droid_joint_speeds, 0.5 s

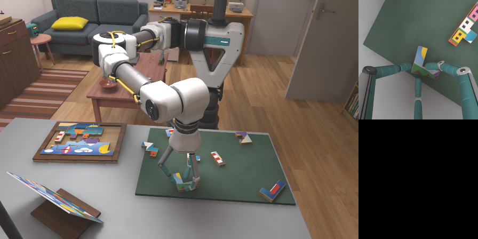R joints 102 22 -95 70 -84 89 124, 636 -33 41, 0 0 -100, -23 97 0, 33, tips 0 -23 200, 20 12 200, -20 11 199. Torso joints 276. Base. Camera 1127 24 615, -81 -13 -58, -18 98 4

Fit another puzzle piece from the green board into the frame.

[-0.03, 0.00, -0.01, 0.00, -0.02, -0.03, 0.02, 0.81, 0.000, 0.000, 0.000, 0.000, 0.000, 0.000, 0.000, 0.000, 0.000, 0.000, 0.000, 0.000, 0.000]
